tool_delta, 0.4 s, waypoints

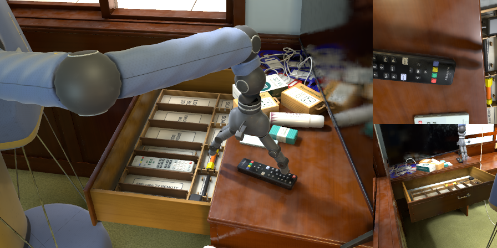R 113 915 1024, 0 100 1, -88 -1 48, 152, tips 0 -106 168, 15 104 170, -15 104 169. Base. Camera 1823, -4 61 79, 100 7 0

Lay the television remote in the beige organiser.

R485446502502501506500i500499500m500500500 B500500500
